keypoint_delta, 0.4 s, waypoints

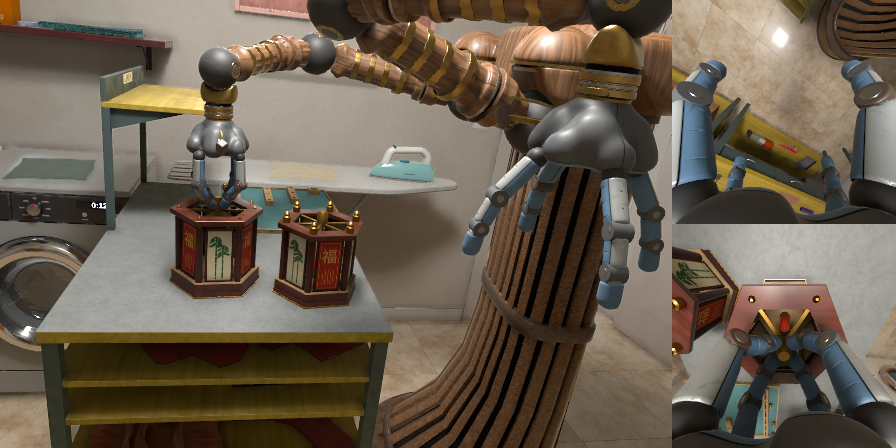R -226 349 1077, 2 100 1, -87 1 49, 16, tips 0 -18 176, 18 0 176, 0 18 176, -18 0 177. L 296 204 569, 0 100 0, -2 0 100, 195, tips 0 110 179, 110 0 179, 0 -110 179, -110 0 179. Base. Camera 544, 3 33 94, 99 -10 0

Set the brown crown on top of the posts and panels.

R501509500486500508512500493t500524483i466500476m499467476r535497474 L500500500 B500500500
